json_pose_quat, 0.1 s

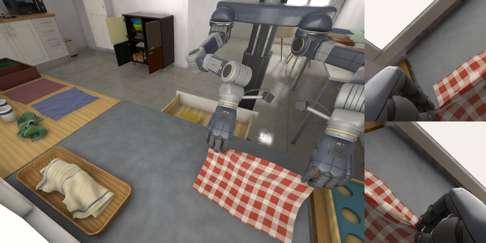R 698 24 950, 0 0 -100, 100 8 0, 0, tips 15 36 125, 22 51 125, 4 51 126, -13 47 121, -28 49 110. L 694 268 949, 0 0 -100, -100 6 0, 0, tips 14 -35 124, 20 -49 125, 4 -47 124, -12 -47 122, -28 -49 109. Base. Camera 1081 73 1364, -69 -35 -64, -46 89 1
{"right": {"position": [0.698, 0.024, 0.950], "rotation": [0.001, -0.679, -0.735, 0.001], "gripper": 0.000, "thumb": [0.015, 0.036, 0.125], "index": [0.022, 0.051, 0.125], "middle": [0.004, 0.051, 0.126], "ring": [-0.013, 0.047, 0.121], "little": [-0.028, 0.049, 0.110]}, "left": {"position": [0.694, 0.268, 0.949], "rotation": [0.000, 0.685, -0.728, 0.000], "gripper": 0.000, "thumb": [0.014, -0.035, 0.124], "index": [0.020, -0.049, 0.125], "middle": [0.004, -0.047, 0.124], "ring": [-0.012, -0.047, 0.122], "little": [-0.028, -0.049, 0.109]}, "base": [0.000, 0.000, 0.000]}

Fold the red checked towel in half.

{"right": {"position": [0.698, 0.024, 1.003], "rotation": [0.001, -0.678, -0.735, 0.002], "thumb": [0.017, 0.057, 0.117], "index": [0.020, 0.041, 0.121], "middle": [0.005, 0.044, 0.122]}, "left": {"position": [0.694, 0.266, 1.002], "rotation": [0.001, 0.685, -0.729, -0.001], "thumb": [0.017, -0.056, 0.116], "index": [0.019, -0.037, 0.120], "middle": [0.005, -0.045, 0.123]}}
